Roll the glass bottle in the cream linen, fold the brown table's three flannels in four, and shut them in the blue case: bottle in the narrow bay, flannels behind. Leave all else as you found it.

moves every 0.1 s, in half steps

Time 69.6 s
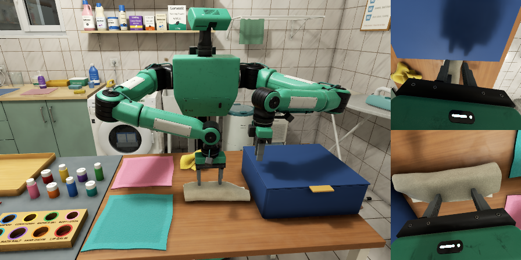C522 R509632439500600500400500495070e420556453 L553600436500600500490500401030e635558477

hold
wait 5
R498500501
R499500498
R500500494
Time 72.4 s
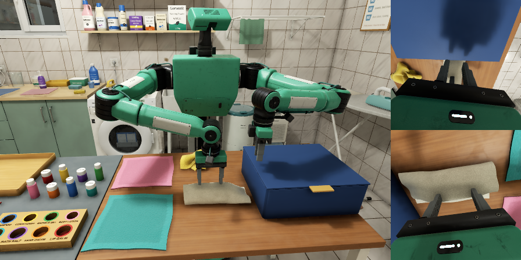C522 R509629437500600500400500495070e420554453 L553600436500600500490500401030e635558477

R497500543
R498504539
R497516534
R498526531
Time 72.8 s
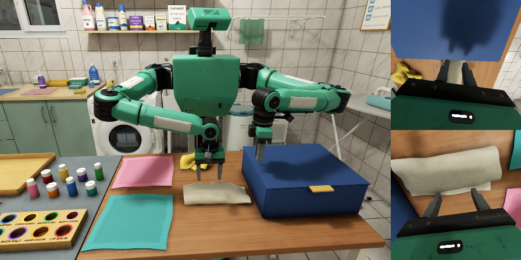C522 R509631445500600500400500495070e419556454 L553600436500600500490500401030e635558477

R498532522500502500500
R499534510
R499530504
R499520502
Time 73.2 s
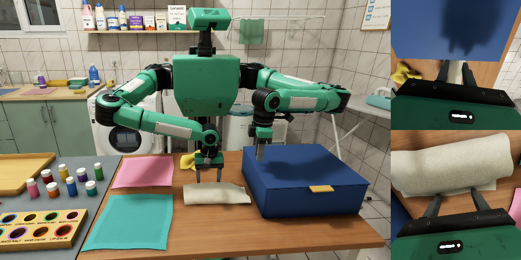C522 R509638448500600500400500496070e419560454 L553600436500600500490500401030e635558477

R499510502
hold
hold
R499498496
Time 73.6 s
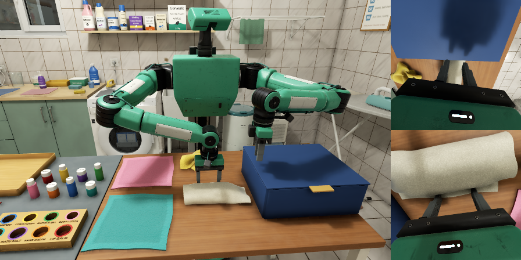C522 R509640448500600500400500496070e420561454 L553600436500600500490500401030e635558477

R499498489
R500498485
R499498481
R499498479e507496498
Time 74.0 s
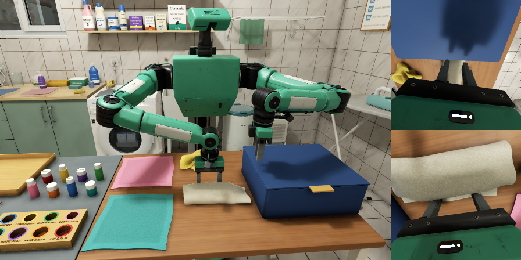C522 R509640444500600500400500496070e420561454 L553600436500600500490500401030e635558477

R499498479e507496498
R499498479e507496498
R499498479e504502499
R499498479e504502499
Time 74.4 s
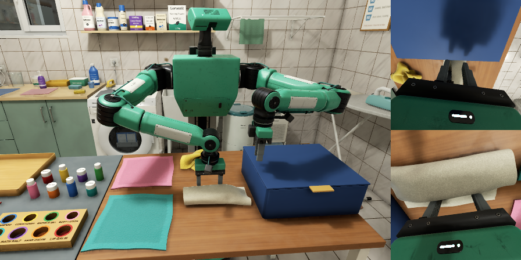C522 R509640439500600500400500496070e421560453 L553600436500600500490500401030e635558477

R501498480
R501498480
R499498479
R499498479
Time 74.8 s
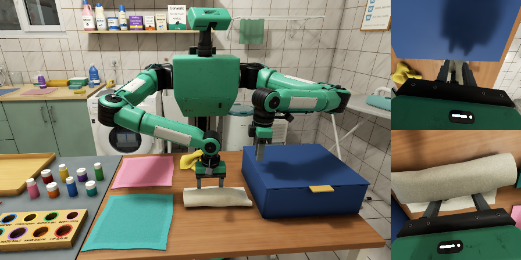C522 R509640434500600500400500496070e422560453 L553600436500600500490500401030e635558477

R501498480
R500498485
R498498491
R499498496
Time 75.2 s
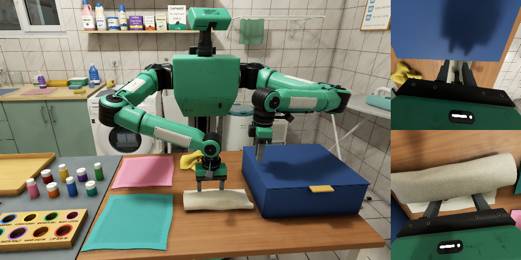C522 R509640431500600500400500496070e423560453 L553600436500600500490500401030e635558477

hold
hold
R500492506
R499482510
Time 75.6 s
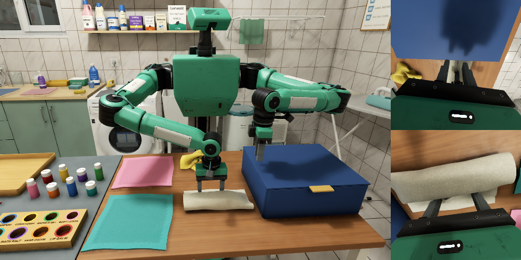C522 R510639431500600500400500496070e423560453 L553600436500600500490500401030e635558477

R498470508
R499464504
R501466498
R500470494
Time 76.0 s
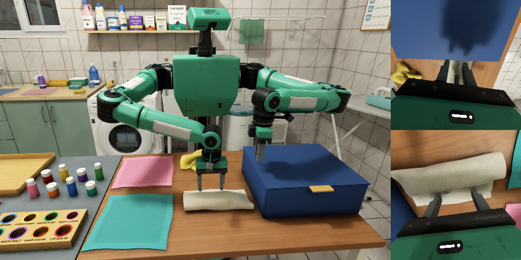C522 R510632431500600500400500496070e422556453 L553600436500600500490500401030e635558477

R498480483
R499490473
R500502477
R499510487
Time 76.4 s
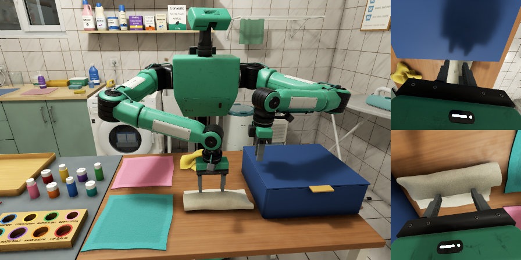C522 R510631426500600500400500496070e423555452 L553600436500600500490500401030e635558477

hold
R500500500
hold
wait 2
R498500501
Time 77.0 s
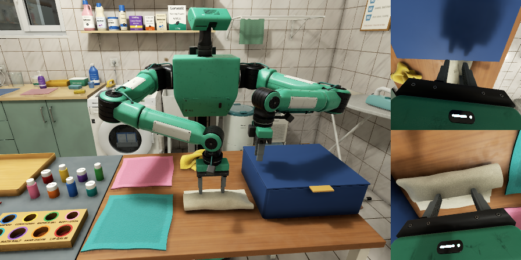C522 R510631425500600500400500496070e423556452 L553600436500600500490500401030e635558477

R498502501
R498504501
R499504502
R499504502
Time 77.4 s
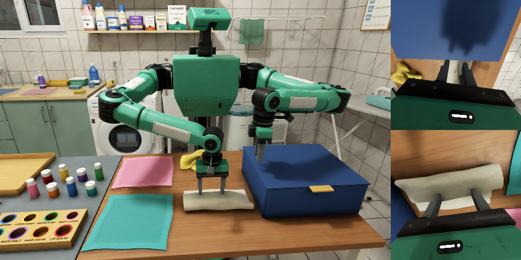C522 R510632425500600500400500496070e423556452 L553600436500600500490500401030e635558477

R498498501
hold
R499498502
hold
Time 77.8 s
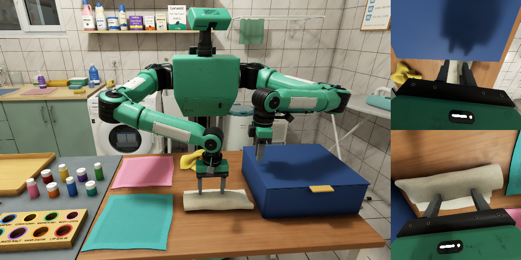C522 R510632425500600500400500496070e423556452 L553600436500600500490500401030e635558477

hold
hold
R499502502
R499504504
R498504508
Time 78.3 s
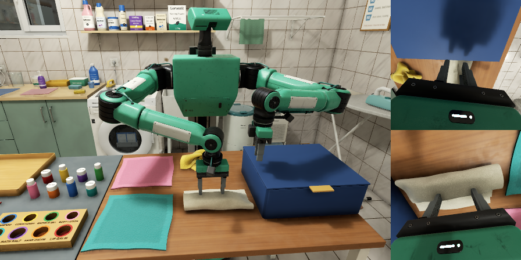C522 R510632425500600500400500496070e423557452 L553600436500600500490500401030e635558477

R497504510
R499504512
R499504512
R498504514
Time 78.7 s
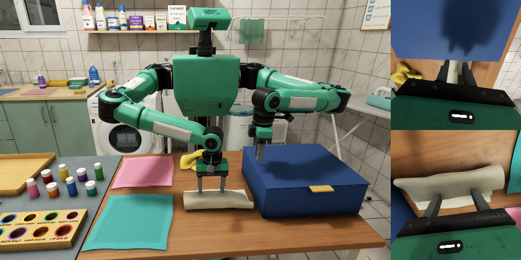C522 R510632427500600499400500496070e423556453 L553600436500600500490500401030e635558477

R498504516
R497504518
R497506518
R499506518
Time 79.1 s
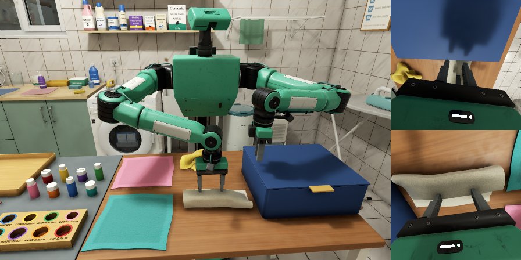C522 R510632430500600499400500496070e422556453 L553600436500600500490500401030e635558477

R499508520
R497510518
R498512516
R499514518
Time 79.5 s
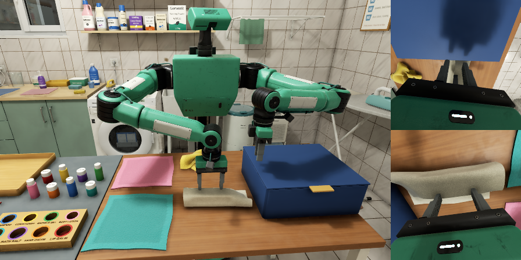C522 R509632433499600499400499496070e422556453 L553600436500600500490500401030e635558477

R497516518
R498520516502500499500
R498522514
R498522514
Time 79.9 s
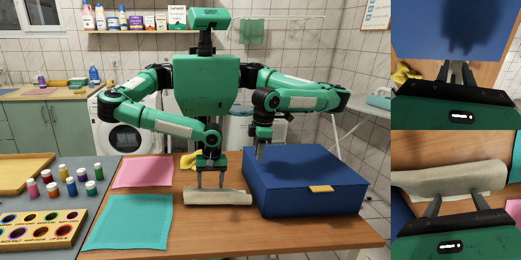C522 R509633436498600499400498496070e422557453 L553599436500600500490500401030e635558477

R497524512
R497520512
R498508514
R500500516
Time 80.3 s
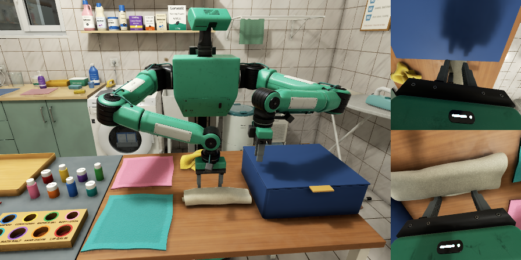C522 R509637438499600500400499496070e421559453 L553600435500600501490500401030e635558477

R499498518
R499496518
R498494516
R499494510
